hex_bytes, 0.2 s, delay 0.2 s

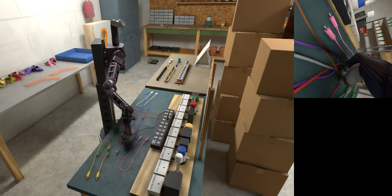R -169 824 880, -47 84 -27, 50 0 -87, 2, tips 12 29 104, 13 49 105, 6 38 53, -8 35 48, -18 34 44. Base. Camera 838, -1 50 87, 100 2 0

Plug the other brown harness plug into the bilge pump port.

7AD7EC69380B8677FCFE28008008008008008008008008007F480B7F57FC80C7F5800800800
